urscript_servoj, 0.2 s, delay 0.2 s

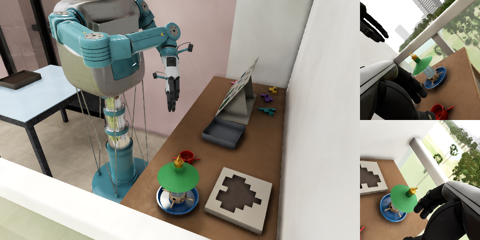R joints 89 28 -86 100 56 -115 122, 498 -180 343, 1 0 -100, 53 -85 0, 45, tips 15 17 124, 24 76 125, 6 76 125. L joints 31 19 -56 107 30 -48 7, 415 -59 194, 19 -28 -94, -52 78 -34, 26, tips 15 -26 125, 21 -67 125, 4 -67 125. Torso joints 441. Base. Camera 896 -892 757, -38 74 -55, 88 47 3
servoj([1.5503, 0.4830, -1.5005, 1.7447, 0.9809, -2.0106, 2.1369]) # right
rq_move(137) # right
set_thumb([0.015, 0.017, 0.124]) # right
set_index([0.024, 0.076, 0.125]) # right
set_middle([0.006, 0.076, 0.125]) # right
servoj([0.5391, 0.3402, -0.9783, 1.8663, 0.5163, -0.8463, 0.1137]) # left
rq_move(186) # left
set_thumb([0.015, -0.026, 0.125]) # left
set_index([0.021, -0.067, 0.125]) # left
set_middle([0.004, -0.067, 0.125]) # left
set_torso([0.441])
set_base([0.000, 0.000, 0.0000])

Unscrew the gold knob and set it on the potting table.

servoj([1.5488, 0.4873, -1.4998, 1.7454, 0.9790, -2.0068, 2.1329]) # right
rq_move(138) # right
set_index([0.024, 0.077, 0.125]) # right
servoj([0.5409, 0.3365, -0.9792, 1.8622, 0.5156, -0.8473, 0.1137]) # left
set_index([0.021, -0.066, 0.125]) # left
set_middle([0.004, -0.066, 0.125]) # left
set_base([0.028, -0.038, 0.0000])
